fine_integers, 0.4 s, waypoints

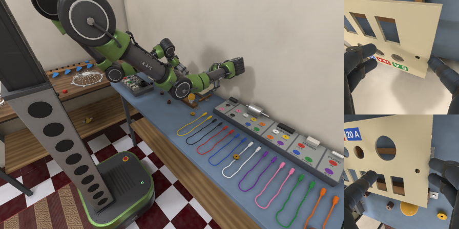R 698 -177 909, 0 42 -91, 0 -91 -42, 72, tips 0 -44 146, 12 45 147, -12 45 147. L 686 30 905, 45 -42 -79, 21 91 -36, 71, tips 0 46 145, 12 -42 147, -12 -42 147. Base. Camera -30 -709 1413, 48 58 -65, 77 -64 0
69781,-17693,90877,-27112,32,-25,7157,0,-4374,14558,1152,4495,14659,-1151,4491,14650,68565,2965,90482,1560,25680,-5641,7145,0,4613,14530,1151,-4242,14672,-1152,-4242,14672,0,0,0

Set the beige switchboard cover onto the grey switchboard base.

64475,-10751,92811,-27070,-2,5,5657,0,-4470,14530,1151,3890,14659,-1151,3883,14651,63206,9523,92372,1563,25696,-5706,5631,0,3899,14531,1151,-4275,14674,-1152,-4275,14674,3,0,1
